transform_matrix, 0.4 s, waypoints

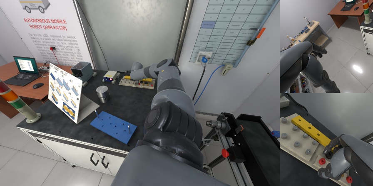R 455 -798 54, -1 0 -100, 23 -97 -1, 27, tips 17 16 124, 26 76 125, 6 44 75, -13 40 66. L 429 392 488, 0 0 -100, -100 0 0, 96, tips 17 13 122, 29 -106 123, 6 -107 125, -18 -107 121. Base. Head -64 41. Camera 87 -76 622, 33 -68 -66, -90 -44 0
right matrix: 0.972 0.235 -0.011 0.455 0.235 -0.972 0.004 -0.798 -0.010 -0.007 -1.000 0.054; gripper: 0.027; thumb: 0.017 0.016 0.124; index: 0.026 0.076 0.125; middle: 0.006 0.044 0.075; ring: -0.013 0.040 0.066
left matrix: 0.000 -1.000 0.000 0.429 -1.000 0.000 0.000 0.392 0.000 0.000 -1.000 0.488; gripper: 0.096; thumb: 0.017 0.013 0.122; index: 0.029 -0.106 0.123; middle: 0.006 -0.107 0.125; ring: -0.018 -0.107 0.121
base: 0.000 0.000 0.000
head: -1.115 0.716

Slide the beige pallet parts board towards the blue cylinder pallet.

right matrix: 0.968 0.251 -0.011 0.458 0.251 -0.968 0.002 -0.809 -0.010 -0.005 -1.000 0.036; middle: 0.006 0.044 0.076
